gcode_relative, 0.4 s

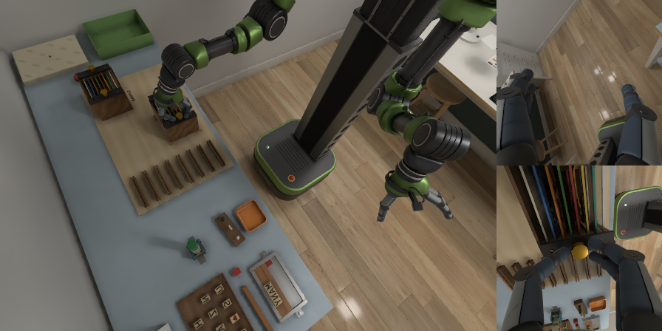R 682 -162 155, -13 1 -99, -99 8 14, 28, tips 0 -23 145, 12 22 147, -12 22 147. L 336 535 319, -18 68 -71, 67 -45 -59, 126, tips 0 75 145, 12 -74 147, -12 -74 147. Base. Camera 828 388 917, -30 -30 -91, -83 55 9

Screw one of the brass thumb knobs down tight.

T1 G91 G1 X-0.5 Y-0.2 Z0.2 A0.0 B0.0 C0.0 S22.6
T1 M100 (thumb) 0.0 3.6 0.0
T1 M100 (index) 0.0 -4.6 0.1
T1 M100 (middle) 0.0 -4.3 0.0
